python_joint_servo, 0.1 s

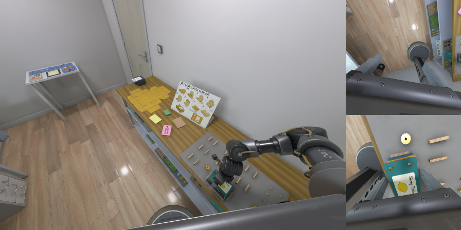R joints 56 49 -106 119 -62 -39 -60, 295 -300 75, 0 0 -100, 55 -84 0, 87. L joints -1 134 11 122 -71 41 134, 349 468 570, 0 0 -100, 0 -100 0, 110. Torso joints 923. Base. Head -7 46. Camera 130 -10 820, 69 -9 -72, -12 -99 0
right.servo_j([0.972, 0.850, -1.847, 2.084, -1.077, -0.688, -1.040])
right.gripper.move(0.087)
left.servo_j([-0.013, 2.335, 0.200, 2.121, -1.232, 0.719, 2.335])
left.gripper.move(0.110)
torso.move(0.923)
base.move(0.000, 0.000, 0.000)
head.move(-0.124, 0.802)

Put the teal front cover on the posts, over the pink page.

right.gripper.move(0.092)
